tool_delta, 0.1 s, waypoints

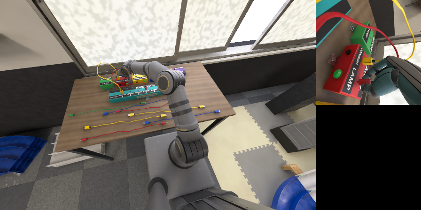R -246 559 611, 10 86 50, -98 -1 22, 0, tips 10 32 103, 17 50 105, 6 38 53. Base. Camera 626, 0 85 53, 100 0 0

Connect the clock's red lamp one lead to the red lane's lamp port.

R508496515501499499501t506527487i502473485m500500500 B500499500
